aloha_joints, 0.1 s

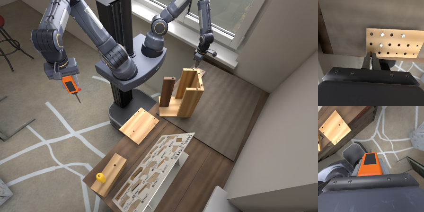R joints 10 -31 -34 101 -32 91 -17, 102 -500 354, 0 0 -100, -50 -86 0, 42. L joints 36 29 27 121 -53 42 33, 372 283 81, 1 0 -100, 2 -100 0, 6. Torso joints 589. Base. Camera 653 -681 970, -26 47 -84, 79 60 9
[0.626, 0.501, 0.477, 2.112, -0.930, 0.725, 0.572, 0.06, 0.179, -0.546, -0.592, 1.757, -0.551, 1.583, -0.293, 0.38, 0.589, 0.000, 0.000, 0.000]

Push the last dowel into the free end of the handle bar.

[0.602, 0.424, 0.538, 2.095, -0.817, 0.822, 0.529, 0.00, 0.179, -0.546, -0.591, 1.755, -0.551, 1.585, -0.293, 0.29, 0.590, 0.000, 0.000, 0.000]
